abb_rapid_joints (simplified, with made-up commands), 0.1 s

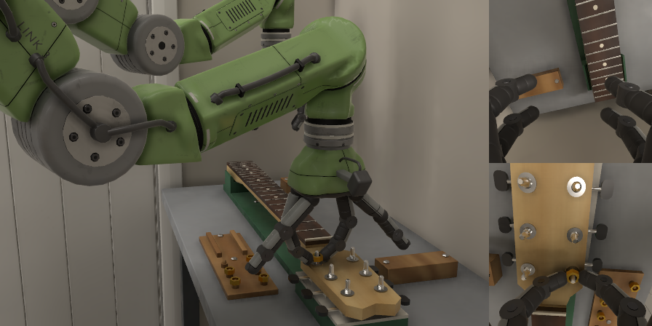R joints -22 -17 41 81 132 132 -33, 413 -59 923, 0 0 -100, -99 -12 0, 126, tips 18 -104 128, 18 104 128, -18 15 145, -18 -11 144. L joints 28 3 46 65 119 149 76, 482 412 1015, 0 0 -100, -97 26 0, 66, tips 19 41 146, 18 -41 146, -18 -41 146, -18 41 146. Torso joints 844. Base. Camera 159 -706 1222, 22 94 -24, 97 -23 0
T_ROB_R: MoveAbsJ [-22.5,-16.5,40.6,81.0,131.7,132.3,-33.0], v10, fine, tool0;
T_ROB_R: g_MoveTo 126.1;
T_ROB_R: Set_thumb [18.4,-103.5,128.0];
T_ROB_R: Set_index [18.4,103.5,128.3];
T_ROB_R: Set_middle [-18.4,14.5,145.2];
T_ROB_R: Set_ring [-18.4,-10.6,144.1];
T_ROB_L: MoveAbsJ [28.1,3.0,45.7,64.8,118.6,149.4,75.6], v10, fine, tool0;
T_ROB_L: g_MoveTo 65.8;
T_ROB_L: Set_thumb [18.6,40.8,146.0];
T_ROB_L: Set_index [18.4,-41.0,146.5];
T_ROB_L: Set_middle [-18.4,-41.2,146.3];
T_ROB_L: Set_ring [-18.4,40.9,146.3];
Set_torso [844.2];
Set_base [0.0,0.0,0.0];

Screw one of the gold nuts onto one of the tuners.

T_ROB_R: MoveAbsJ [-23.1,-15.9,36.8,85.0,130.4,133.8,-5.8], v200, fine, tool0;
T_ROB_R: Set_thumb [18.4,-103.4,128.0];
T_ROB_R: Set_index [18.4,103.0,128.7];
T_ROB_R: Set_middle [-18.4,9.7,143.9];
T_ROB_R: Set_ring [-18.4,-4.2,141.8];
T_ROB_L: MoveAbsJ [28.1,3.1,45.6,64.7,118.7,149.4,75.6], v10, fine, tool0;
T_ROB_L: g_MoveTo 66.5;
T_ROB_L: Set_thumb [18.6,40.9,146.1];
T_ROB_L: Set_index [18.4,-41.8,146.5];
T_ROB_L: Set_middle [-18.4,-42.0,146.3];
T_ROB_L: Set_ring [-18.4,41.8,146.3];
Set_base [0.2,0.1,0.0];
